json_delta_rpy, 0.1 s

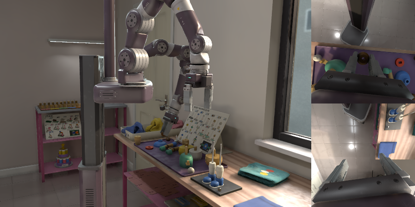R 303 -394 441, 0 0 -100, 81 58 0, 94. L 236 233 179, -39 -14 -91, -35 94 0, 34. Base. Camera 92 -1397 606, 5 99 -15, 100 -5 1

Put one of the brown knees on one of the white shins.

{"right": {"position": {"x": 0.2, "y": -0.3, "z": -0.1}}, "left": {"position": {"x": 12.8, "y": -18.9, "z": 5.2}, "rotation": {"roll": 0.1, "pitch": -0.2, "yaw": -7.8}, "grip": 0.00}}
